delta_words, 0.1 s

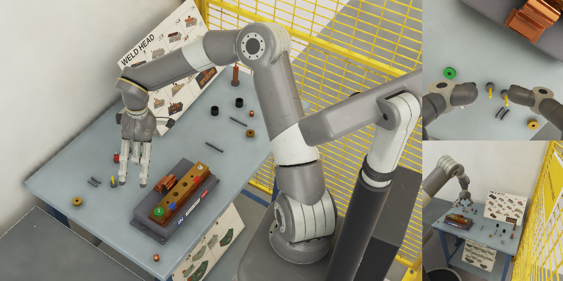R -199 1309 1096, 0 100 -1, -15 -1 -99, 32, tips 0 -29 157, 30 124 158, 0 27 160, -30 125 157. Camera 1446, 0 75 66, 100 0 0

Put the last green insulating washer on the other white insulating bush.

R left 16 down 21 away 47 ccw 8t500500500i500501499m500500500r500499500
